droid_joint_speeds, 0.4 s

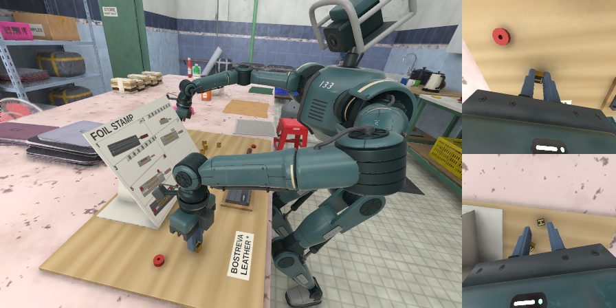R joints 91 32 -101 64 -93 66 30, 646 -228 86, 29 3 -96, 7 -100 -1, 32. L joints 95 54 -113 81 -84 72 -7, 515 364 37, 0 1 -100, -55 -84 -1, 17. Torso joints 300. Base. Camera 478 714 480, -9 -87 -48, -100 7 6

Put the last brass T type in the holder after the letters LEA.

[0.00, 0.00, 0.00, -0.01, 0.00, -0.01, -0.01, 0.71, 0.02, 0.01, 0.01, 0.01, 0.00, 0.03, 0.00, 0.92, 0.000, 0.000, 0.000, 0.000]
